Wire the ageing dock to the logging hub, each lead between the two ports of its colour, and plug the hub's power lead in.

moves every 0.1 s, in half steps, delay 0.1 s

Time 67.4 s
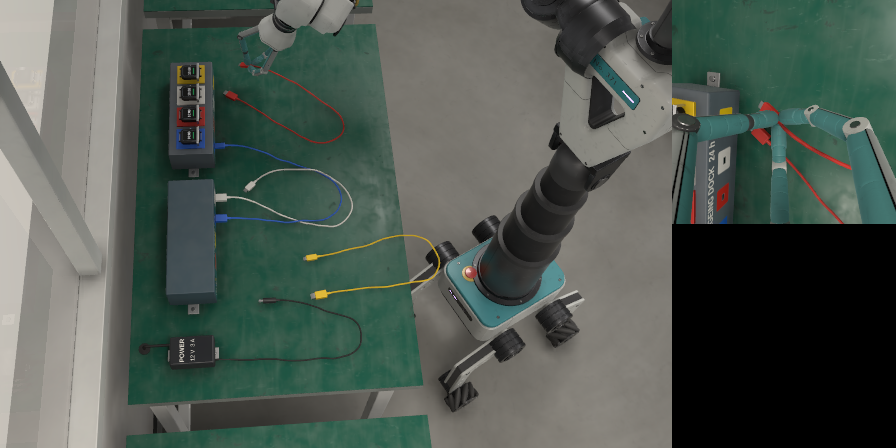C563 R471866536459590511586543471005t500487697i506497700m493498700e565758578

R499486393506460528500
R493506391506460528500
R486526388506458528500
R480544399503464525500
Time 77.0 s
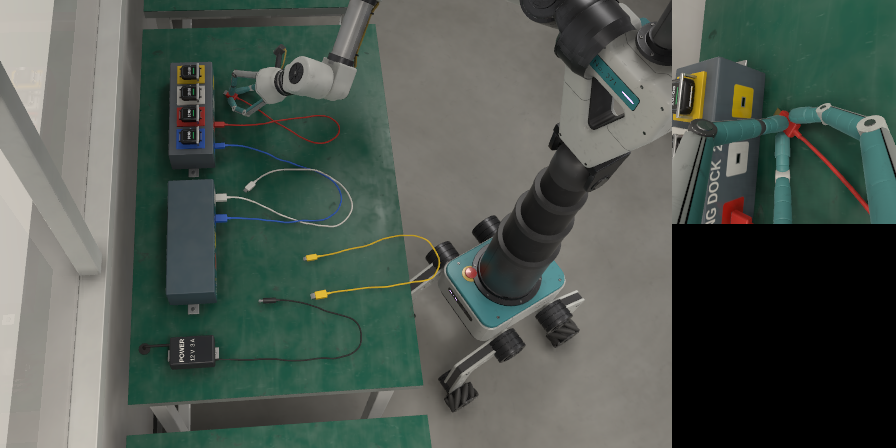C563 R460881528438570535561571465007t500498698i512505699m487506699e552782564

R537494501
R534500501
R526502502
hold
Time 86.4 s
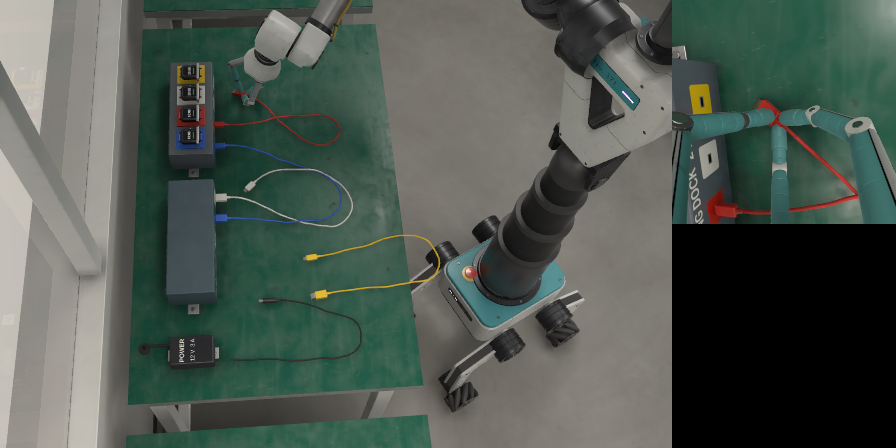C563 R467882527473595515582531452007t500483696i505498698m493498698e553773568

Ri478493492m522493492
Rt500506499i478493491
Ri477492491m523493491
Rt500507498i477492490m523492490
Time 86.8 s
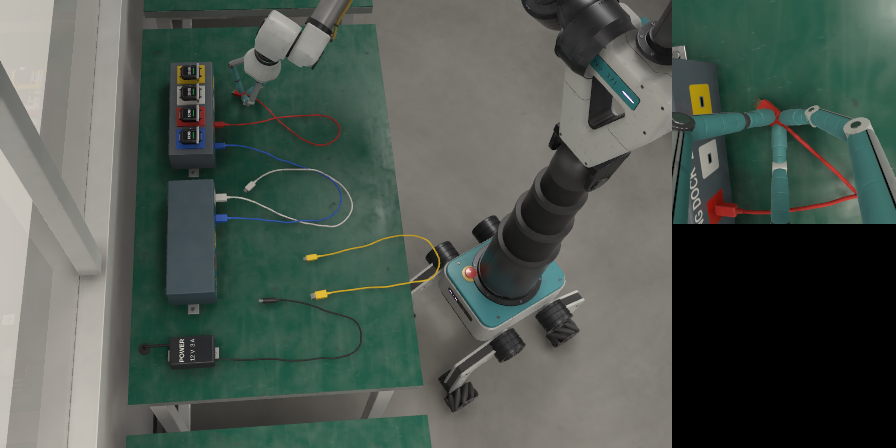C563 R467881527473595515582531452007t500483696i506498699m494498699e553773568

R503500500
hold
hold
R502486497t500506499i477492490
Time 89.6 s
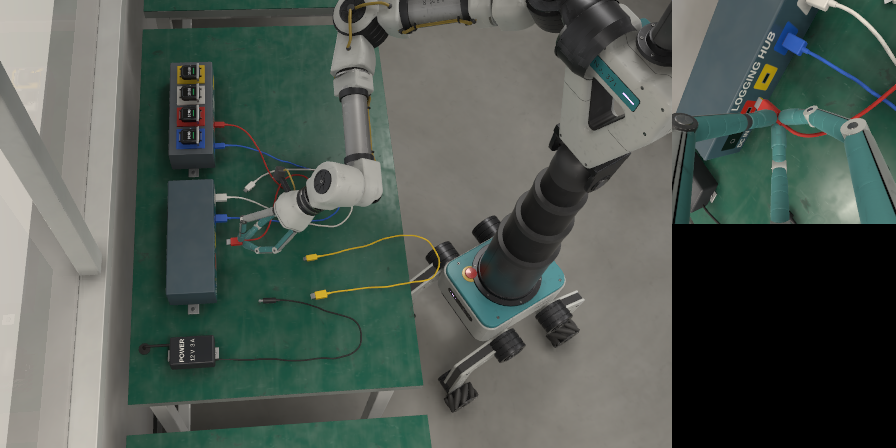C563 R473871422439579496579561505006t500485697i506497701m494498700e531799516

R488538466
R492526484
hold
hold
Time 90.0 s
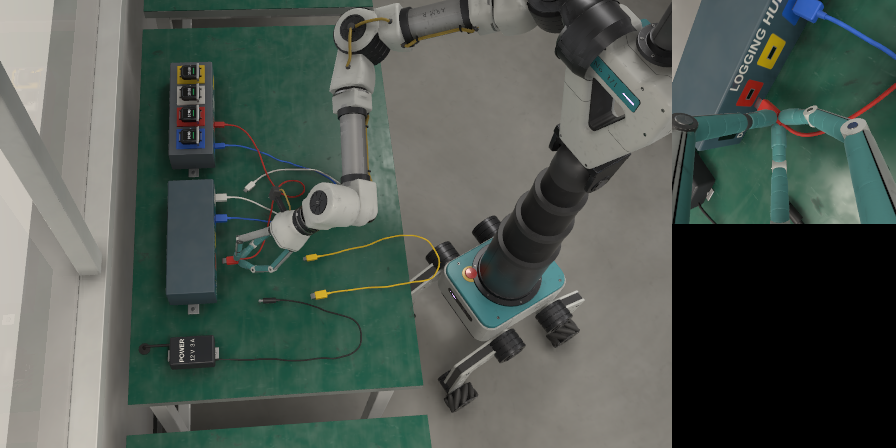C563 R471877416439579495579562506006t500485697i506497701m494498700e532803508

hold
hold
R498500499501502506500
R497500498501504511500
R495502496502506517500
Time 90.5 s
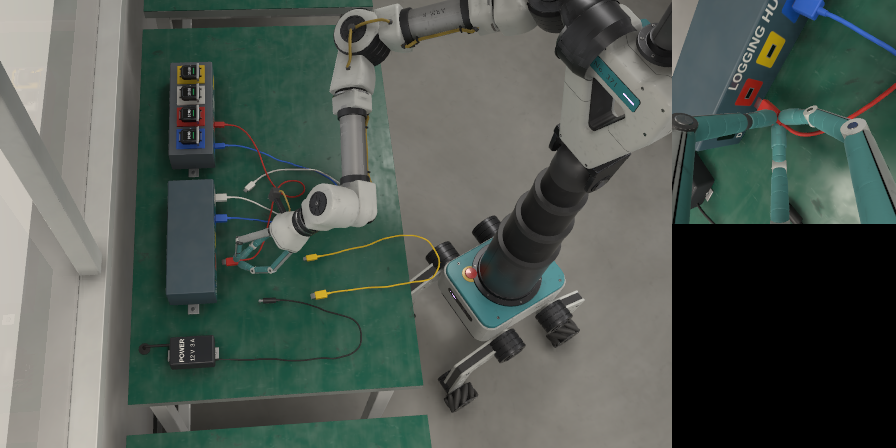C563 R470877416438578495578562506006t500485697i506497701m494498700e532803508

R495502496501506518500
R494500498501506516500
R490498500
R488496499
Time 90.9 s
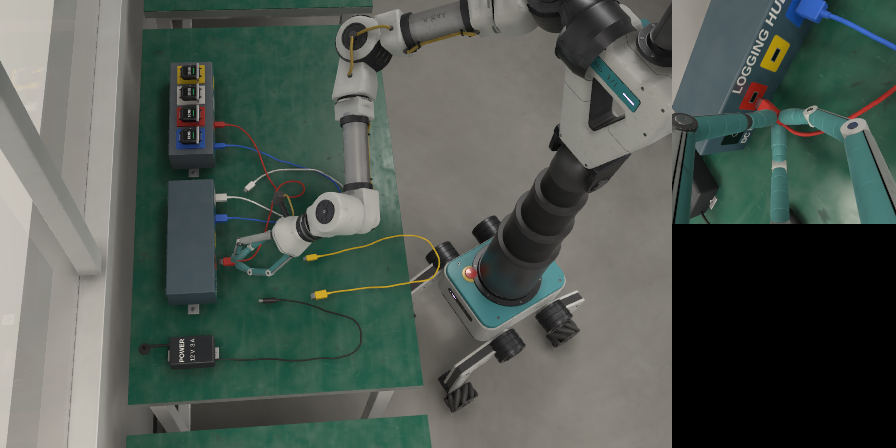C563 R469878416432573497573568504006t500485697i506497701m494498700e533806505

R488498499
hold
R496496499
hold
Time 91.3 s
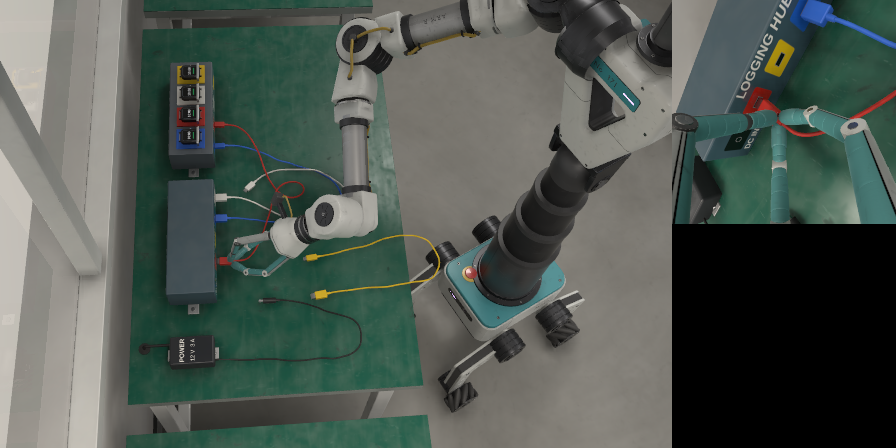C563 R467878416430572498572570503005t500486696i506498701m494498700e533806504

hold
R493496499t500510497i471489486m529489487
R488496499t500511497i470488485m530488486
R483494499
R478494498i469487485m531487485
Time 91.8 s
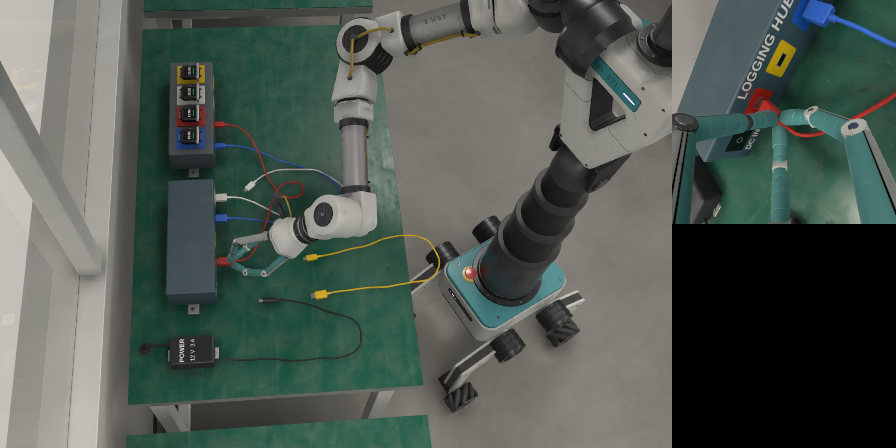C563 R466878416430572498572570503004t500487696i505498701m494499700e533806504

R478494498t500510497
R476494499
R472494501i469485484
R474494500
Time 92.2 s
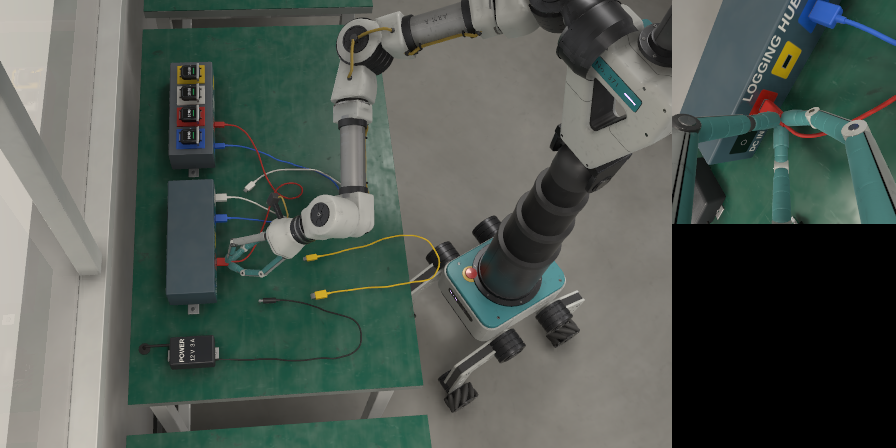C563 R464877415430572498572570503002t500489695i505500701m494500701e533806504

R474494500
R477496500
R486498502
R494500501
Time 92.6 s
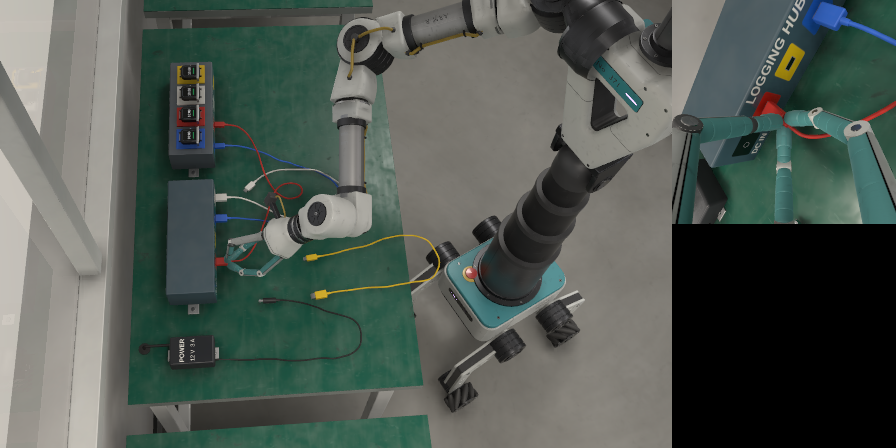C563 R464877415431572498572569503001t500492695i506503702m495503701e533805503

R503500502
R512502504
R512502504t500507498m530484485
hold
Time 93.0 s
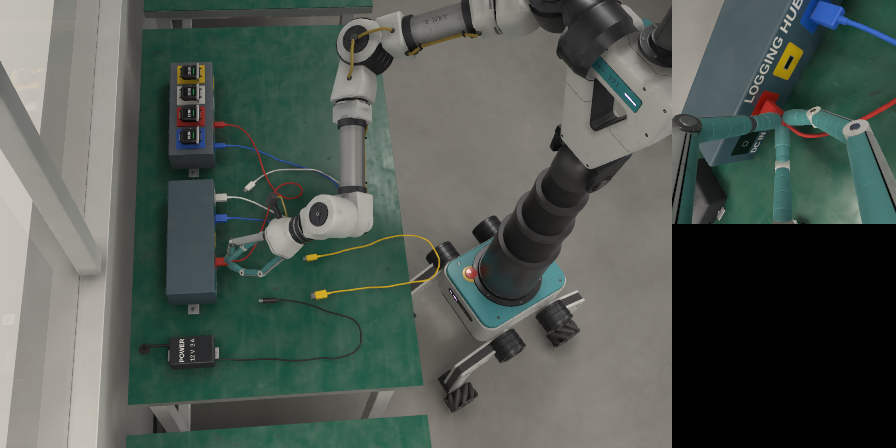C563 R464877415430572498572570503002t500490695i506500702m495500701e533806504

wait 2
R504500501
R502500501t500507499i477492489m521492490
R502500501501500498500t500501502i494502495m504502496
R502498501t500496504i506509498m492509499
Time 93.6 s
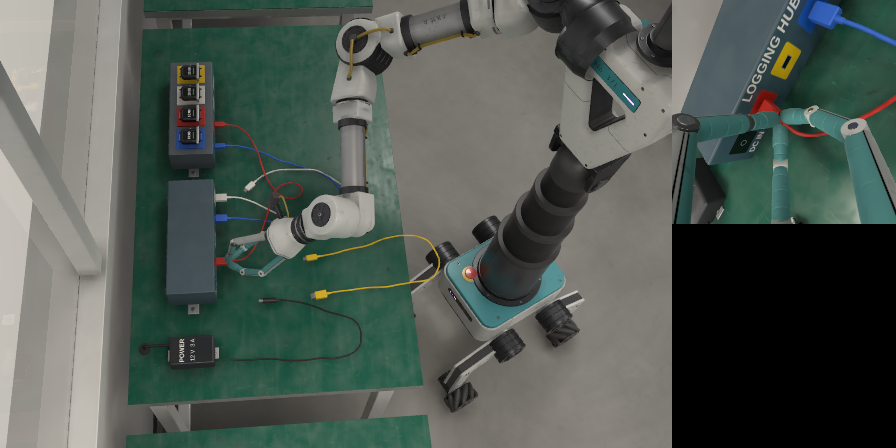C563 R465878416430571498571570503003t500488696i506498701m495499701e533806504

R504486501501500493500i508510498m491510499
R507472501501500486500t500498502i507508499m494507499
R506460502500500480500t500494501i507505500m493504500
R505454506500502477500t500490500i509505501m491505500
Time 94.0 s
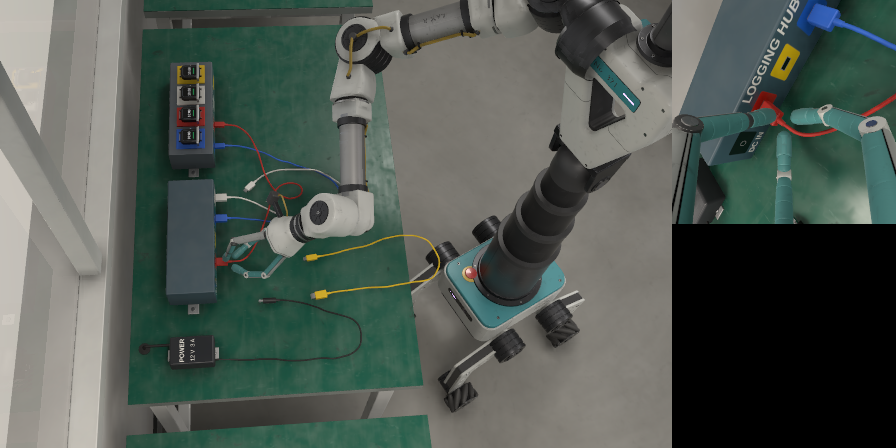C563 R465876416433574498574567503019t500484700i514509699m486509699e532804505

R504454518499502472500t500488500i510505501m489506501
R505452529500504464500t500492499m493504500
R507458540500504457500i504502500
R509462545499504452500
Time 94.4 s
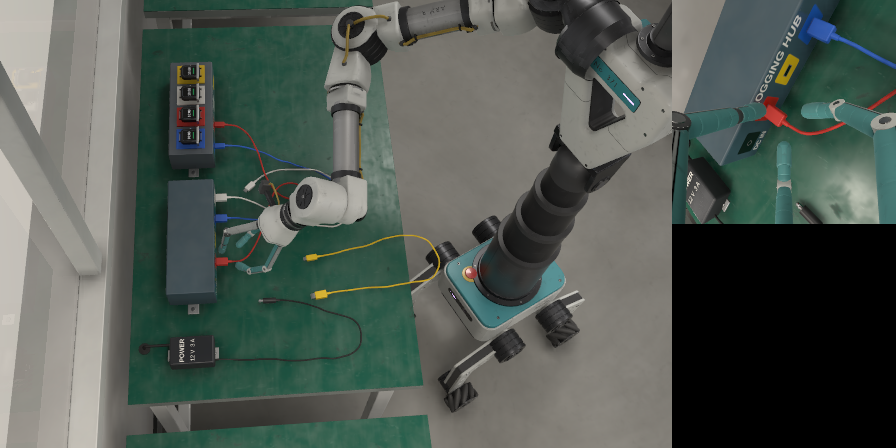C563 R466870419446584499584554502044t500471700i524514700m476514700e529798508

R511472549499504449500
R511478549499504449500
R509484550499504449500
R509486547499504449500
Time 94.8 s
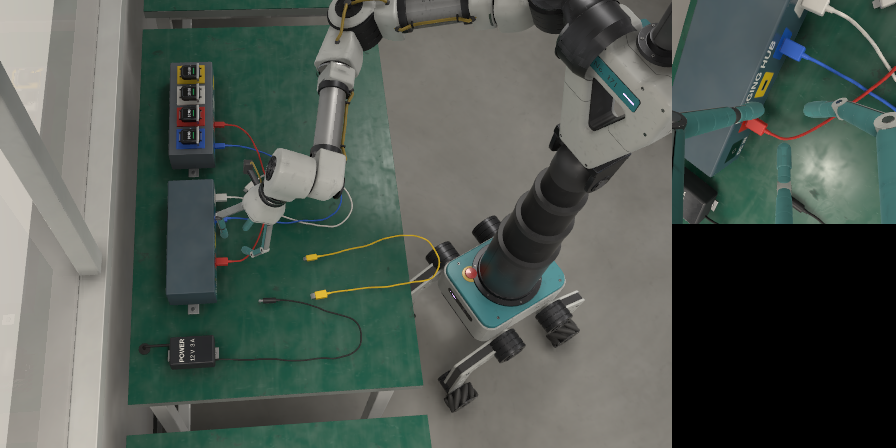C563 R469867427470596500596530500045t500471699i525515700m475514699e527792511

R509490550499504449500
R509494550499504449500
R511498551499504449500
R510500553499504449500
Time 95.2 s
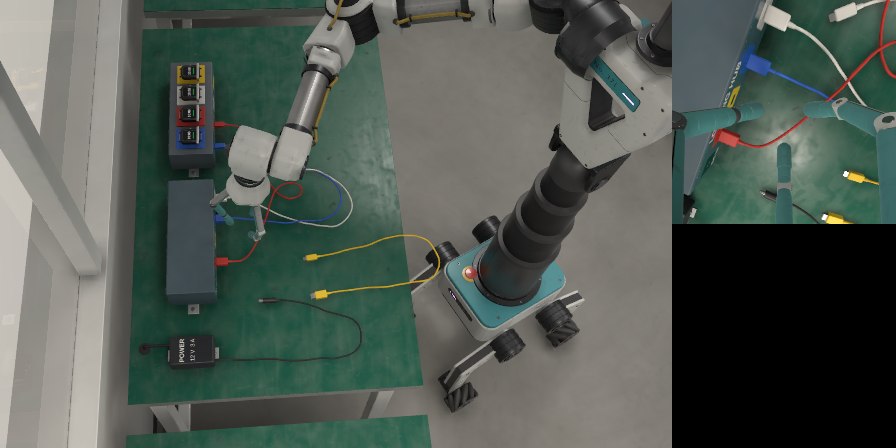C563 R472866435498600500600502498045t500471699i525515700m475514699e526788510

R511506554498504450500
R512510560498504450500
R519520573497504458500e495496484
R524532584498502466500
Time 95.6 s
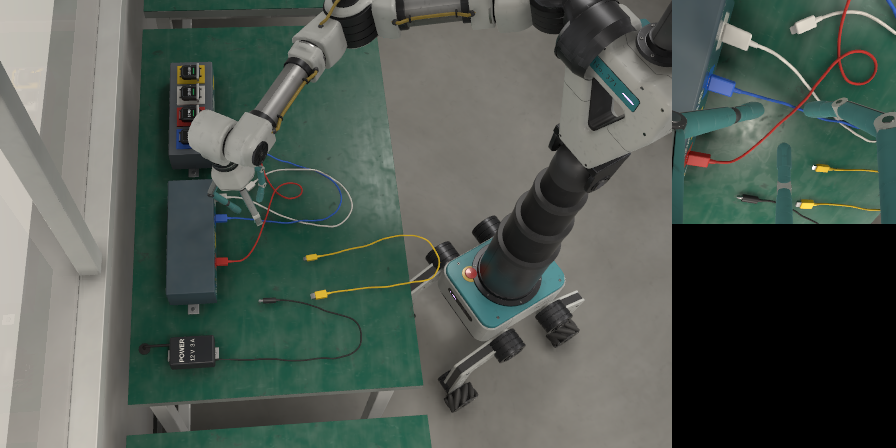C563 R474867443522597499597478496045t500471699i525515700m475514699e525788507

R526546584500502477500
R525556575
R519554550501500496500
R511548531
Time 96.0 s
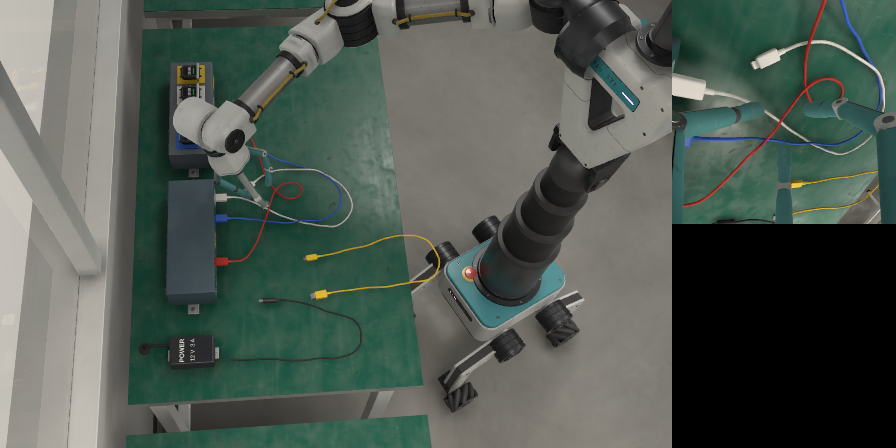C563 R479875457538593498592462495045t500471699i525515700m475514699e527790511

R503530520
R494516518
R488504519
R485498519
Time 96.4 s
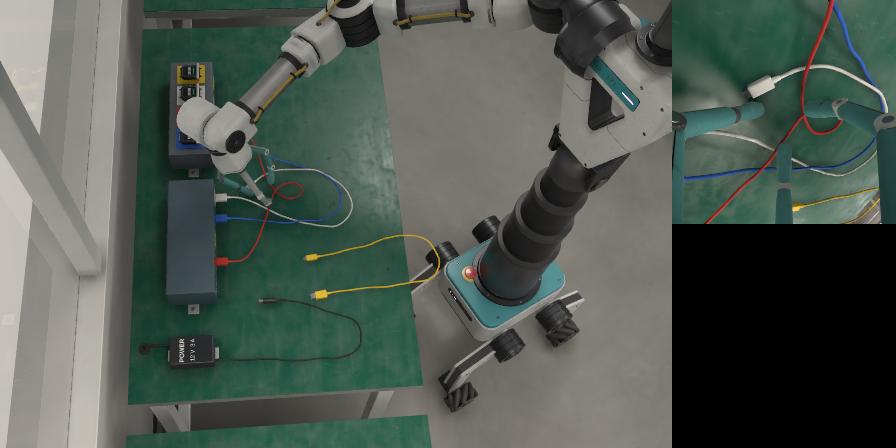C563 R479880460538593499592462495045t500471699i525515700m475514699e527791511

R489492514500494503500
R497486508499486504500
R500480503499476507500
R502476501498468509500
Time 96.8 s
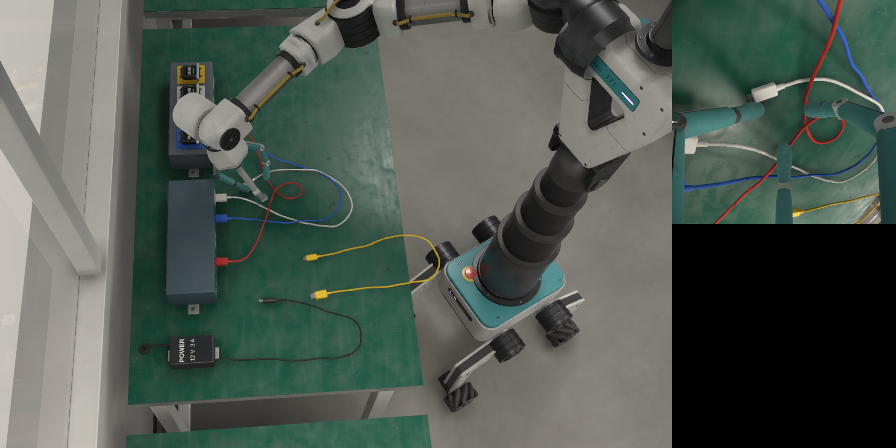C563 R477880463537593499593463497045t500471699i525515700m475514699e527791511

R500474503497460510500
R499476504497456510500
R497478510497454513500
R496482512497454513500
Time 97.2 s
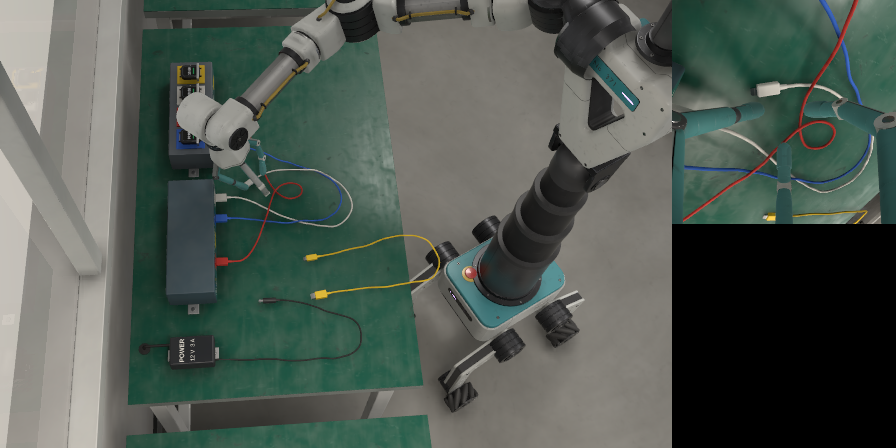C563 R476877464532595505593468516045t500471699i525515700m475514699e527790514

R492486514499458512500
R493490512498464509500
R493494509499472507500
R495496509498478506500
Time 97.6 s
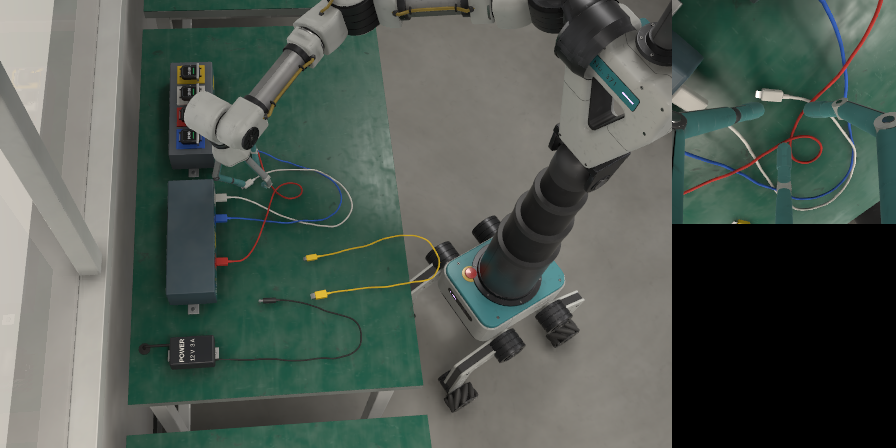C563 R474875466523597511588474540045t500471699i525515700m475514699e527788517

hold
hold
hold
R503498500
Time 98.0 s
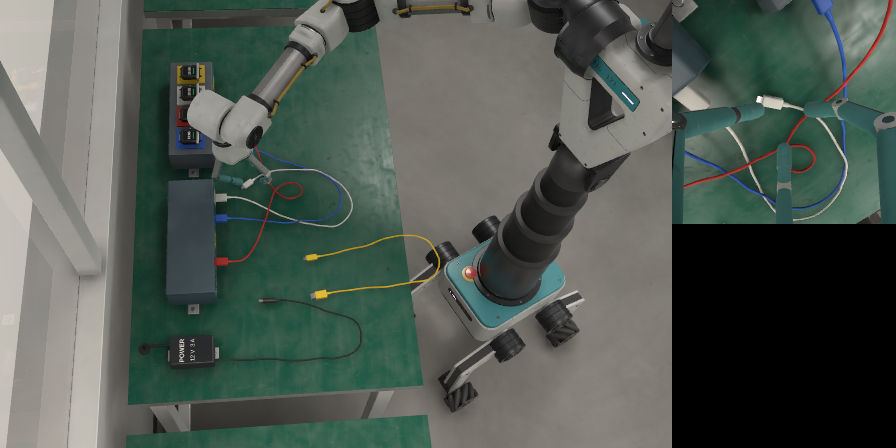C563 R473875468521597512585476547045t500471699i525515700m475514699e527788518

hold
hold
R503500502500496500500
R502504507500490500500e498496499
R504508508500482500500
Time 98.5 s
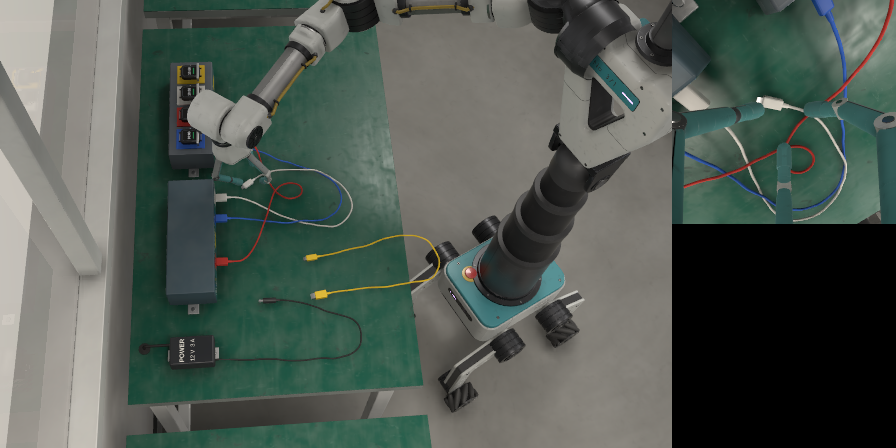C563 R473875468520597512584476548045t500471699i525515700m475514699e527788519

R502512507500478500500
R505514504500476500500
R503516502500476500500
R504516501500478500500
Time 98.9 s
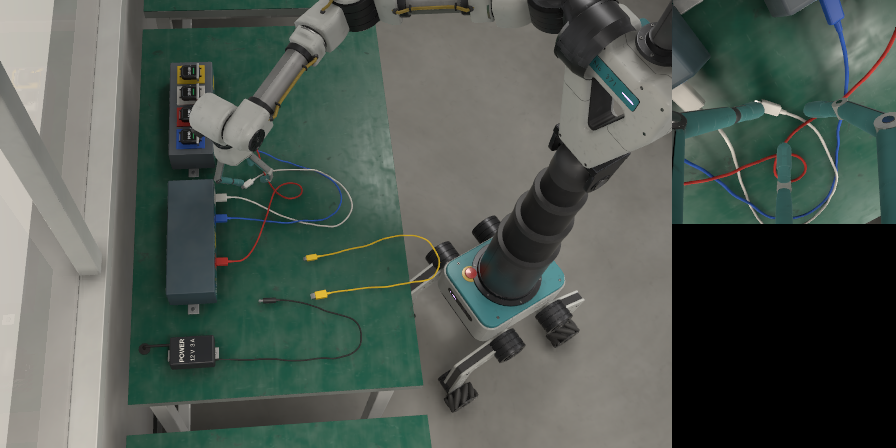C563 R473877469519597514579476557045t500471699i525515700m475514699e527788519

R503516500500480500500
R503514500
R503512500
R503510500
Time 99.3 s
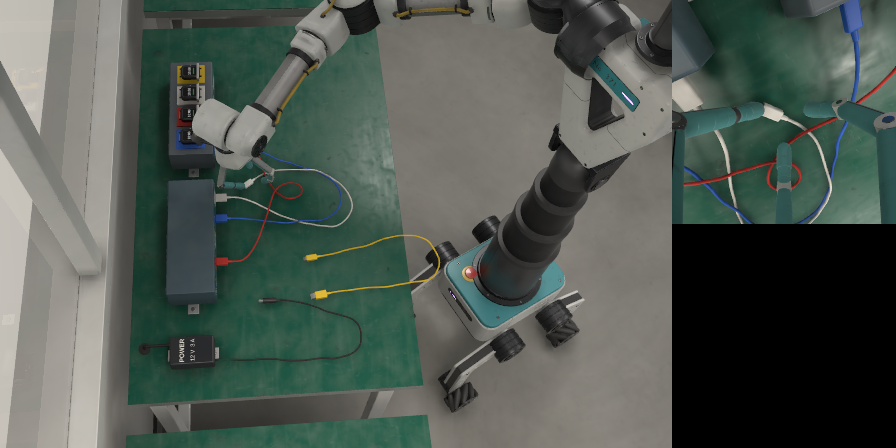C563 R472880469518597516572476565045t500471699i525515700m475514699e527789518

R504510501
R504508501500500500500
R506506502
Rt500501501
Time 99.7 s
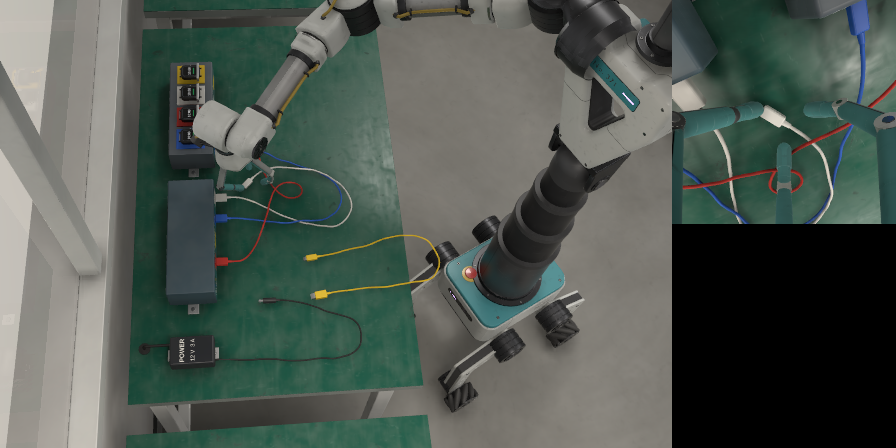C563 R472881469517597516572477565045t500470699i525515700m475514699e528790517

Rt500499501i497498500m502499500
Rt500499500i495497500m504497500
hold
Ri495497500m504498500
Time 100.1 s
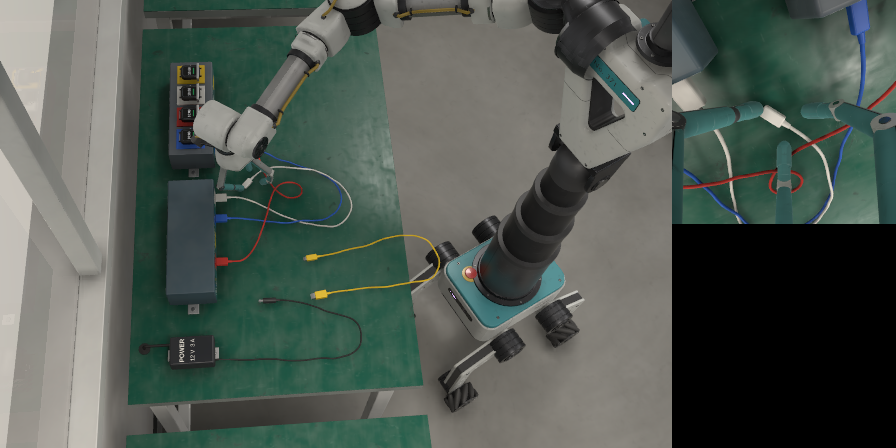C563 R472881469517597515572477565040t500470699i521512700m479512699e528790518

Ri495497500m504498500
Ri495497500m504498500
Ri495497500m504498500
Ri495497500m504498500
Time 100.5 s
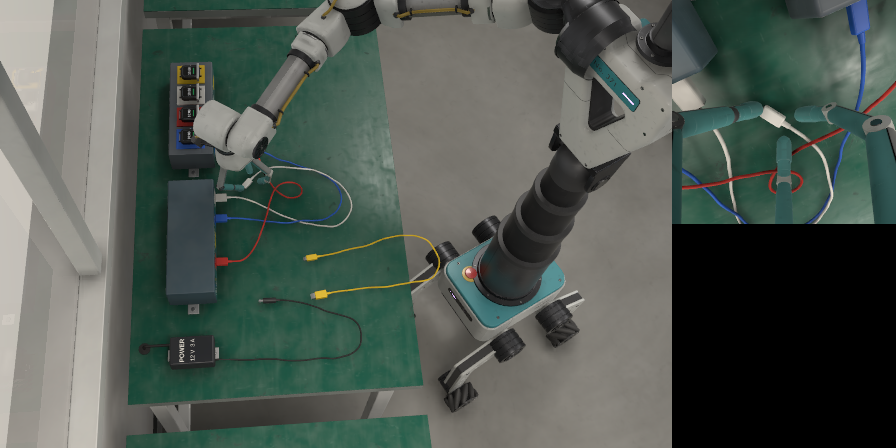C563 R472881469517597515572477565032t500470699i515509700m483510699e528790518

Ri495497500m504498500
Ri495497500m504498500
Ri495497500m504498500
Ri495497500m504498500
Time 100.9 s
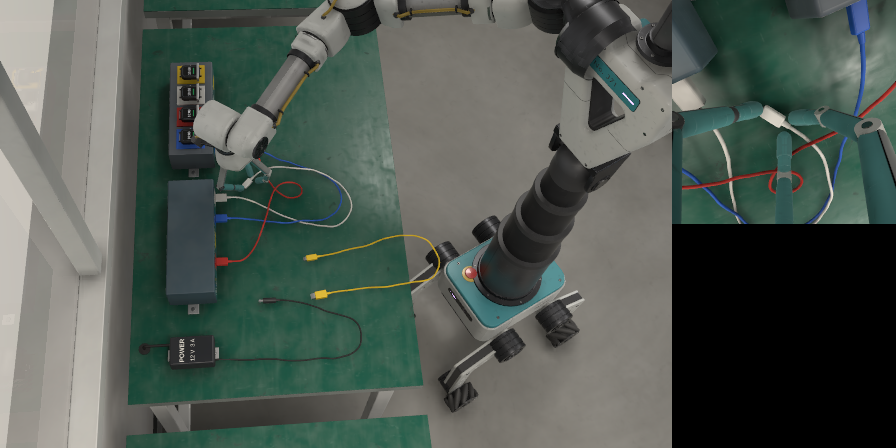C563 R472881469517597515572477565023t500469699i509505700m488507699e528790518

Ri495497499m504497500
Ri499499499m504497500
Rt500499500m504497500
Rt500500501i497498499m501499499
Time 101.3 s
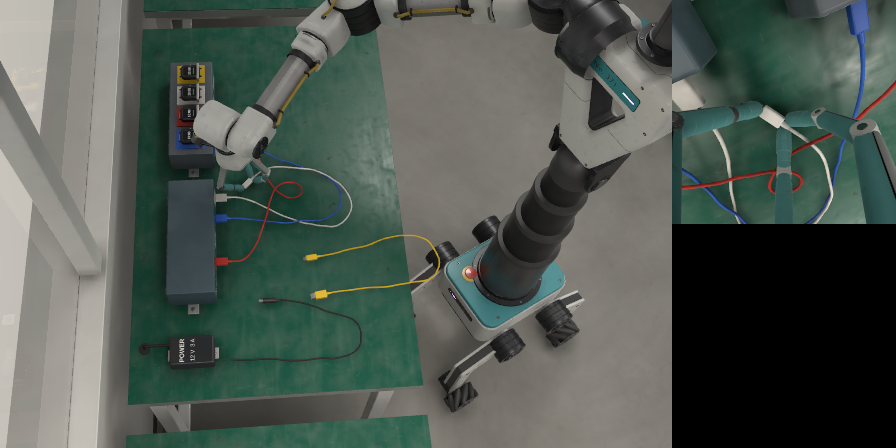C563 R472881469517597515572477565020t500469699i507504700m492505700e528790518

R505502504499500502500t500502500i494497498m503499498
R506500505491500511500
R509500507481500521500
R513498510474500530500m503498499
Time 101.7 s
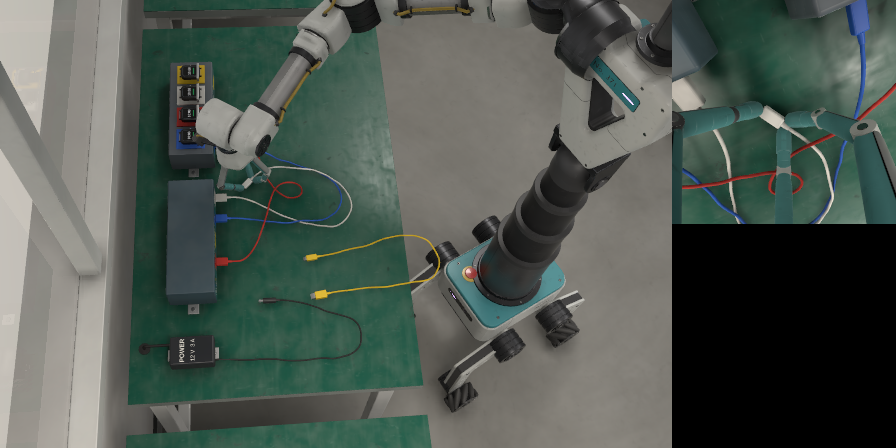C563 R472881469514598513573481566019t500470699i506504699m492505699e528790519

R514496511469500534500
R514494511466500537500
R514494508466500537500
R515494507466500537500m504499499
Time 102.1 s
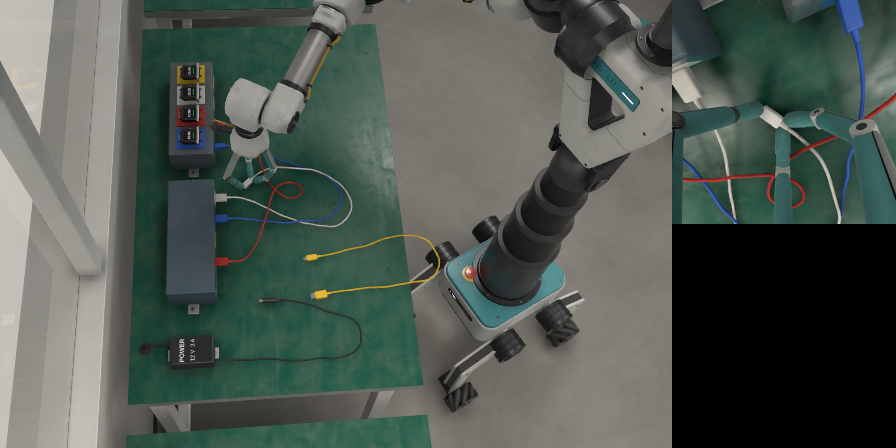C563 R472882470493600495574509567017t500471699i506503699m491503699e536788542

R514494505468500536500t500501500
R512494504475500526500
hold
hold
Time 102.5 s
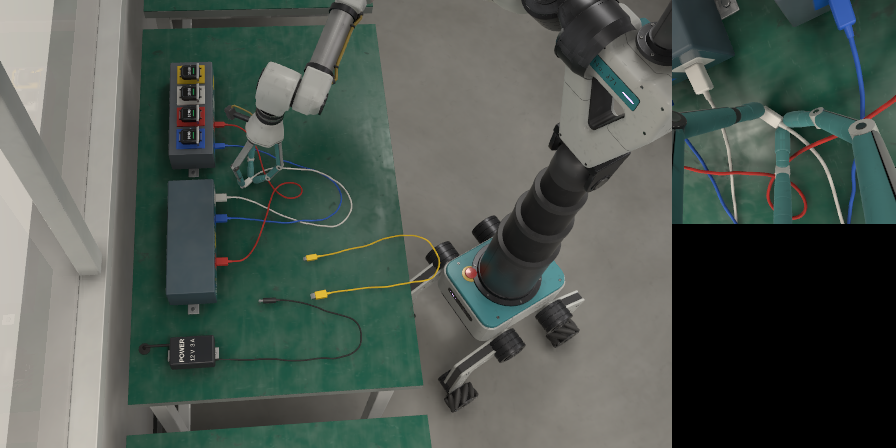C563 R473881470477595480571530564017t500472699i506503699m491503699e543785553

R504498498
hold
hold
Rt500502499i493497498m506498498
Rt500507498i488494495m512495495
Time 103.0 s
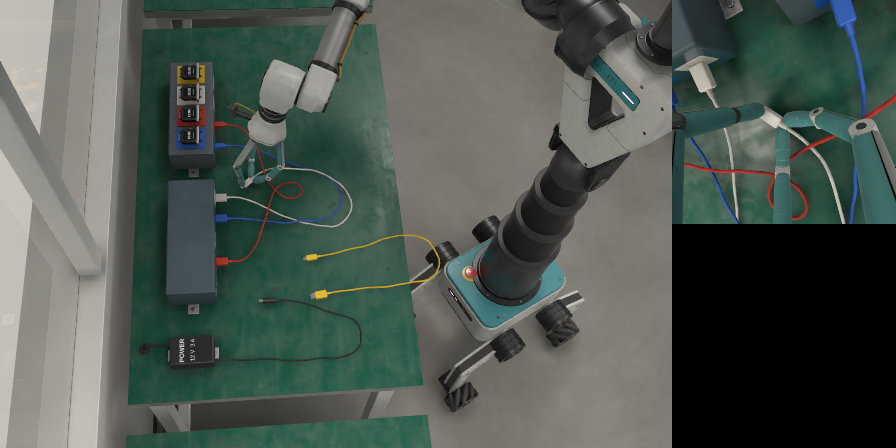C563 R473881470477595479570531564017t500472699i506503699m491503699e544785554

Rt500512497i481490492m519491492
Rt500512497i480491491m520491492
Rt500509498i480492491m520493492
Rt500506499i479493492m521494493
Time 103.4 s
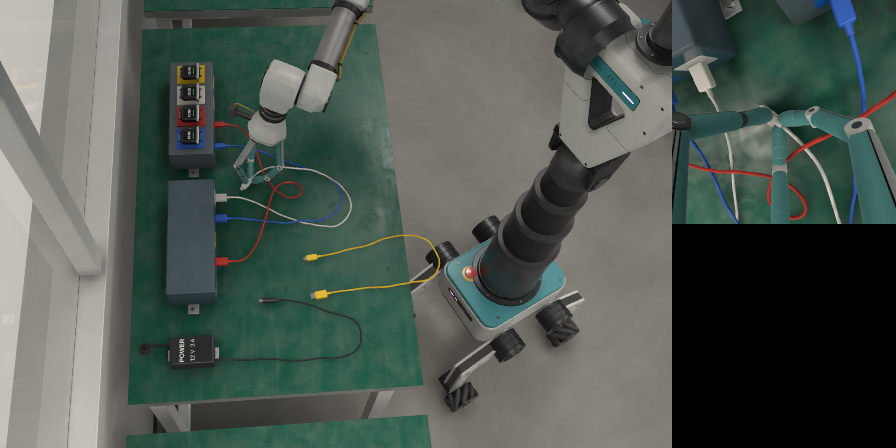C563 R473881470477595479570531564008t500482696i505498698m493498698e544785554

Rm521494492
Rt500505499i478493491m522493492
R503494500t500505499i478493491
R503484500t500504499i479493491m521494492
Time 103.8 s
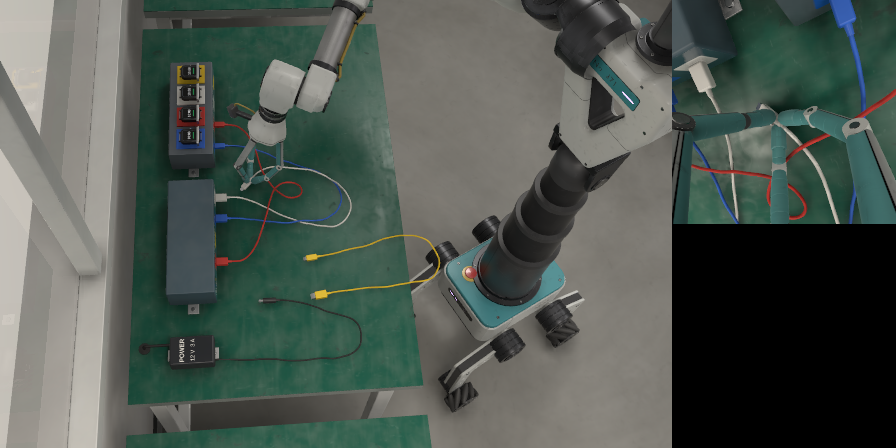C563 R473881470477595479570531564006t500484696i504497699m493498699e544785554

R502470504499504502500i480494492m520495493
R503450515498510506500t500503500
R504434531495516509500i480494492m519495493
R503428555495526514500i480494492
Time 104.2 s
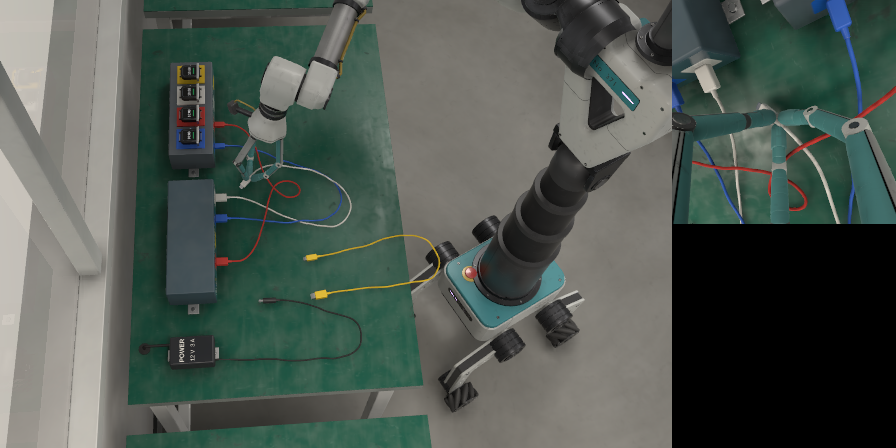C563 R473877471475595480572532562006t500484697i505497700m493498699e545782557

R503430575492532517500
R502444590491538521500
R502456595491538521500i480494492m519495493
R499470596490540523500
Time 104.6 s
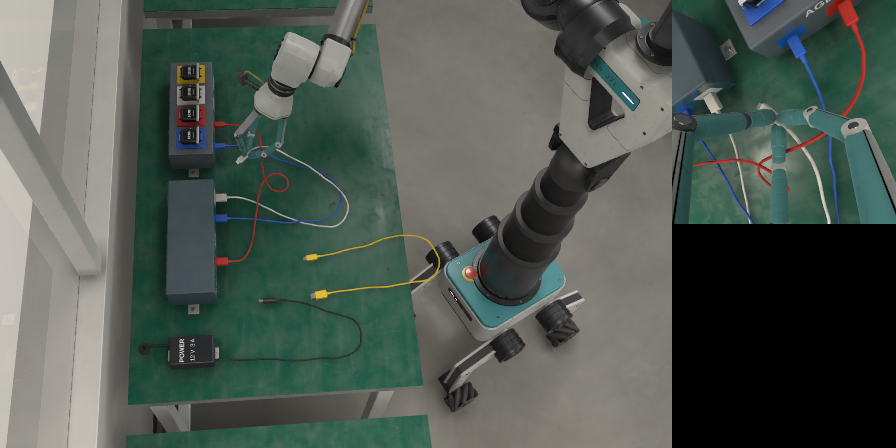C563 R472867481465592481577540549006t500484697i505497700m493498699e551775565

R498482597490540523500
R494496599490540523500
R493506601490540523500
R486524603491538521500
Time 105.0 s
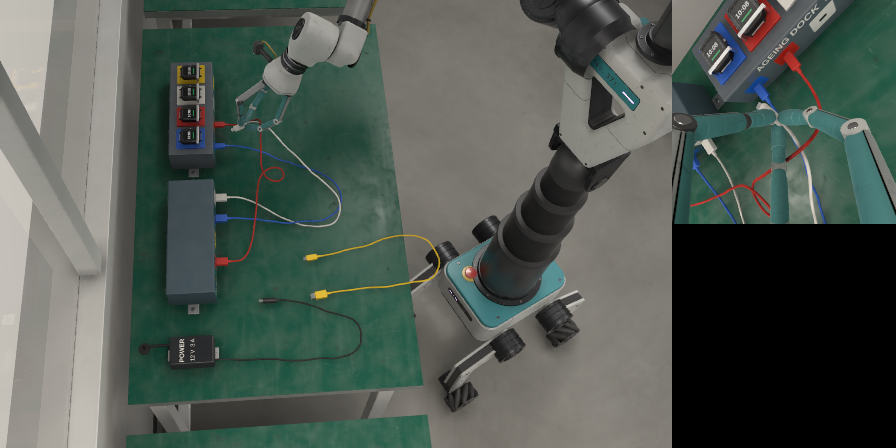C563 R469864499448584487580553527007t500484697i505497700m493498700e560765575

R480538601491536521500
R477552586492528517500
R474560563496520512500
R478556538497512508500
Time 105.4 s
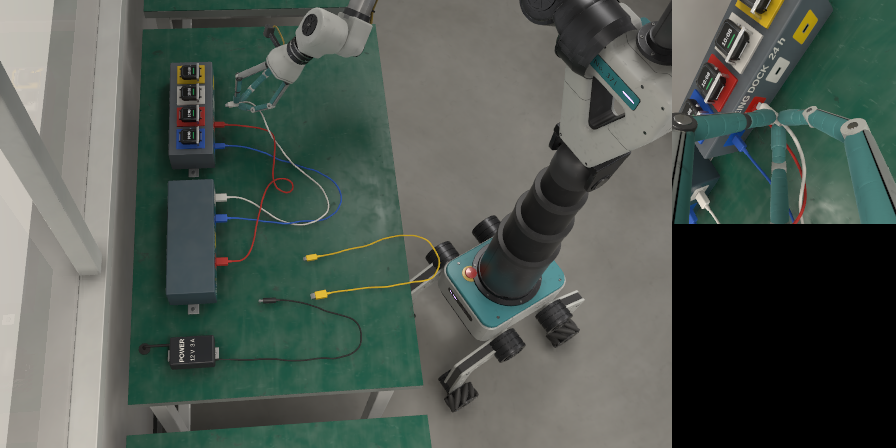C563 R466868513439579493578562511007t500484697i505497700m493498700e562763576

R481544521
R490528510
hold
hold
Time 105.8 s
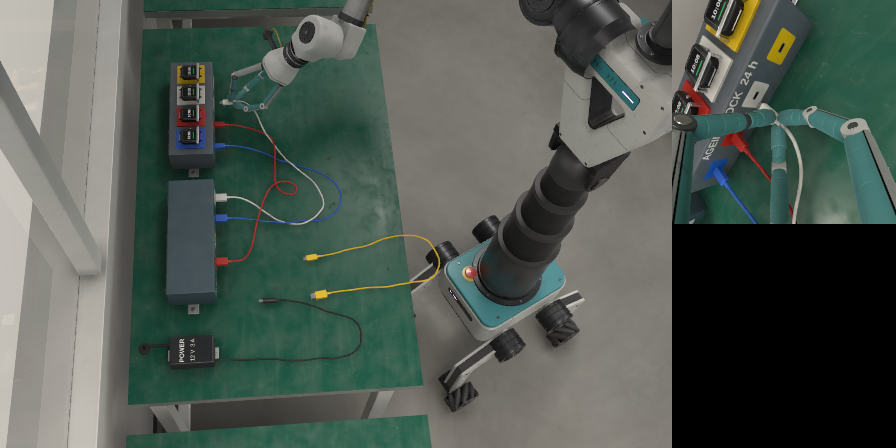C563 R462876519436577495576564506007t500484697i505497700m493498700e561767575

hold
R501496498
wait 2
R498498499500502500500
R494500498502504501500
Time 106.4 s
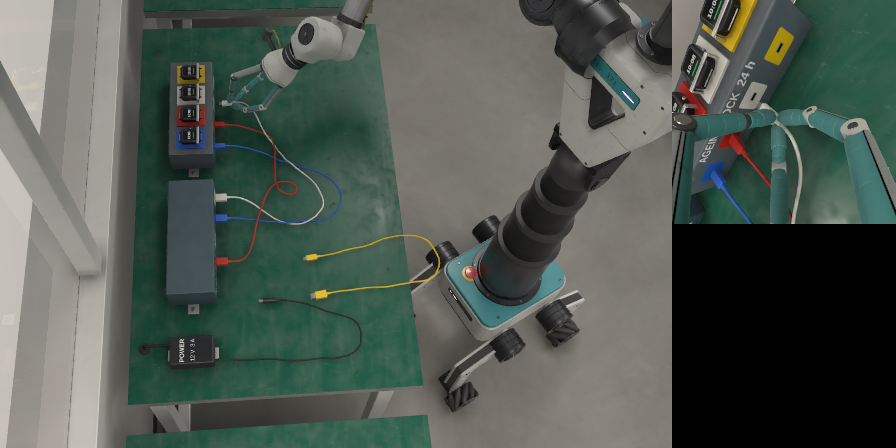C563 R462877519436576495576564506007t500484697i505497700m493498700e561768575

R491500498502506501500
R490500497500508503500
R490500497
R491498498
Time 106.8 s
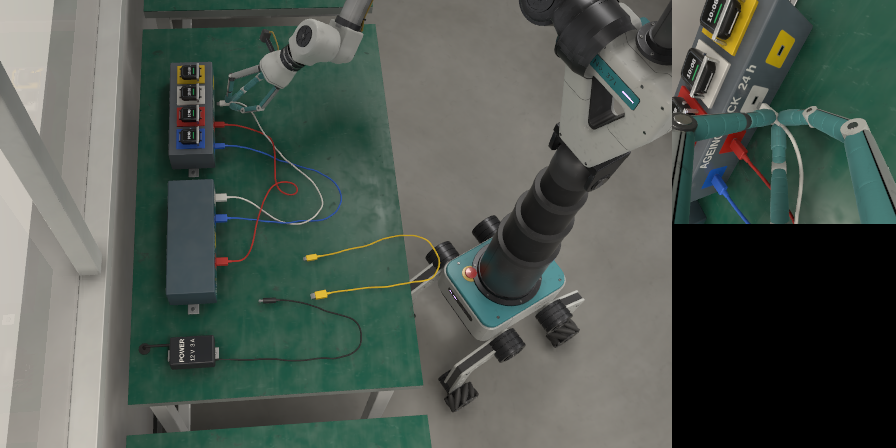C563 R460878519435576497576565503007t500484697i505497700m493498700e560770574

R490498500
R491496498
hold
R496496499i480494492
